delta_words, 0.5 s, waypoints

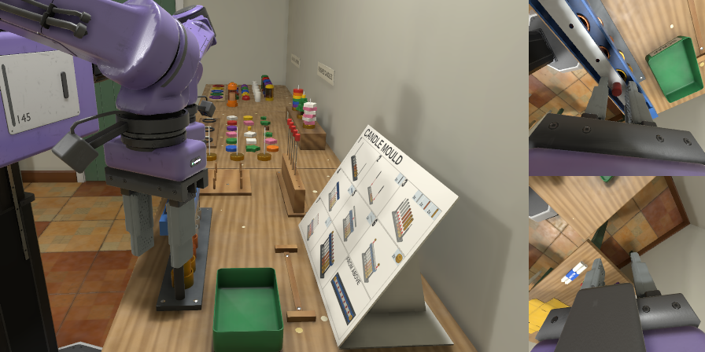R -108 243 413, 0 100 0, 91 0 -41, 42. L -149 302 737, 0 100 -1, 76 -1 -65, 28. Base. Camera 498, 1 35 94, 100 -2 0

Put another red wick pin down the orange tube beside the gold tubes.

L right 22 up 45 away 34 B500500500
